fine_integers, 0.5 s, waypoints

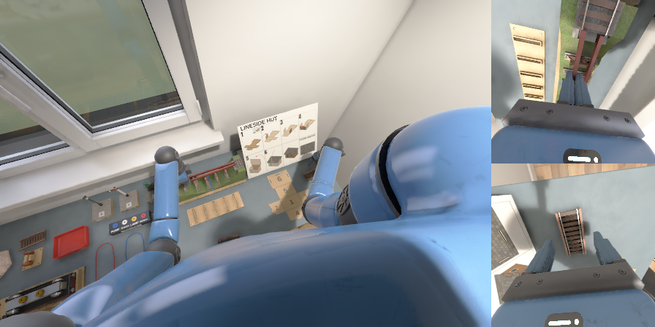R 374 -524 50, 0 0 -100, -100 -8 0, 74. L 512 102 132, 0 -4 -100, 100 1 0, 6. Base. Camera 91 -24 919, 45 -18 -87, -36 -93 0
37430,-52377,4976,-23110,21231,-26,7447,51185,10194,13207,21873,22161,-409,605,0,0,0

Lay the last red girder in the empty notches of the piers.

37440,-52374,4982,-23109,21232,-27,7447,51015,10190,12254,22379,22262,176,46,-8,-4,0
